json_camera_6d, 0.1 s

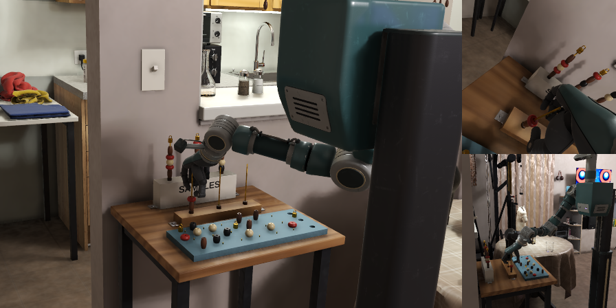R -101 107 1471, -7 95 30, -50 -30 81, 20, tips 17 23 107, 17 71 108, 6 43 74, -10 40 66, -21 40 59. Base. Camera 574, 5 -96 -26
{"arm": {"position": [-0.101, 0.107, 1.471], "rotation": [-0.861, 0.094, -0.500, -0.504, -0.298, 0.811], "gripper": 0.020, "thumb": [0.017, 0.023, 0.107], "index": [0.017, 0.071, 0.108], "middle": [0.006, 0.043, 0.074], "ring": [-0.010, 0.040, 0.066], "little": [-0.021, 0.040, 0.059]}, "base": [0.000, 0.000, 0.000]}

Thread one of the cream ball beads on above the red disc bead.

{"arm": {"position": [-0.100, 0.071, 1.463], "rotation": [-0.860, 0.094, -0.501, -0.504, -0.297, 0.811], "gripper": 0.020, "thumb": [0.017, 0.022, 0.107], "index": [0.017, 0.071, 0.108], "middle": [0.006, 0.044, 0.073], "ring": [-0.010, 0.040, 0.066], "little": [-0.021, 0.040, 0.059]}, "base": [0.000, 0.000, 0.000]}
